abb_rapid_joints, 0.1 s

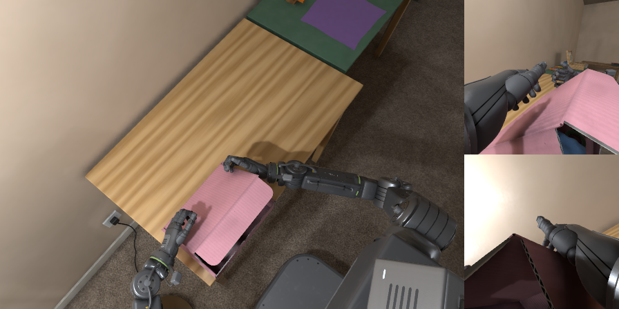R joints 2 33 -22 107 -29 10 138, 511 -103 184, 30 95 0, 92 -29 27, 0, tips 54 80 67, 19 68 88, 4 71 93, -11 66 89, -30 57 76. L joints 50 50 -62 96 -48 41 157, 488 66 193, -34 -73 -60, -73 60 -32, 0, tips 54 -80 67, 20 -68 88, 4 -71 94, -11 -66 89, -27 -58 77. Torso joints 711. Base. Camera 275 125 1116, 27 -29 -92, -78 -62 -4
T_ROB_R: MoveAbsJ [1.7,32.7,-22.2,107.3,-28.6,10.1,137.8], vmax, fine, tool0;
T_ROB_R: g_MoveTo 0.0;
T_ROB_R: Set_thumb [53.8,80.2,67.3];
T_ROB_R: Set_index [19.4,67.9,88.1];
T_ROB_R: Set_middle [3.8,70.9,92.9];
T_ROB_R: Set_ring [-11.4,66.1,88.9];
T_ROB_R: Set_little [-30.3,56.9,76.2];
T_ROB_L: MoveAbsJ [50.0,49.5,-62.4,96.3,-48.1,41.0,156.6], vmax, fine, tool0;
T_ROB_L: g_MoveTo 0.0;
T_ROB_L: Set_thumb [53.8,-80.2,67.3];
T_ROB_L: Set_index [19.8,-67.9,88.0];
T_ROB_L: Set_middle [3.8,-70.5,93.6];
T_ROB_L: Set_ring [-11.3,-66.3,89.0];
T_ROB_L: Set_little [-26.6,-57.7,76.8];
Set_torso [711.1];
Set_base [0.0,0.0,0.0];

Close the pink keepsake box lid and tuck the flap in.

T_ROB_R: MoveAbsJ [1.6,32.7,-22.2,107.3,-28.5,10.0,137.9], vmax, fine, tool0;
T_ROB_R: g_MoveTo 0.6;
T_ROB_R: Set_thumb [54.6,79.3,67.6];
T_ROB_R: Set_index [19.4,67.8,88.0];
T_ROB_R: Set_middle [3.8,70.8,92.8];
T_ROB_R: Set_ring [-11.2,65.3,88.9];
T_ROB_R: Set_little [-31.8,56.0,75.6];
T_ROB_L: MoveAbsJ [55.0,48.0,-65.7,94.9,-51.9,46.7,157.9], vmax, fine, tool0;
T_ROB_L: Set_thumb [54.1,-80.3,66.9];
T_ROB_L: Set_middle [3.8,-70.4,93.5];
T_ROB_L: Set_ring [-11.4,-67.1,89.7];
Set_base [0.1,-0.2,0.0];
